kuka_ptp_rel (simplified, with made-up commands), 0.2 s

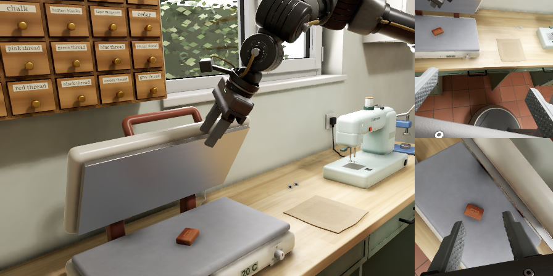R joints 114 2 -117 71 -69 -5 -43, 719 -105 360, 57 -16 -80, 26 -89 37, 47. L joints 126 55 -57 140 -64 31 -33, 340 151 583, 33 -67 -66, -88 -47 3, 110. Torso joints 789. Camera 642 613 521, 11 -97 -23, -99 -10 -5

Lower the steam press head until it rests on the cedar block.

R: PTP_REL {A1 2.78, A2 1.40, A3 -2.07, A4 -3.97, A5 1.15, A6 4.85, A7 -13.26}
R: GRIP(45.3)
L: PTP_REL {A1 0.00, A2 0.10, A3 0.03, A4 0.03, A5 0.02, A6 0.06, A7 -0.01}
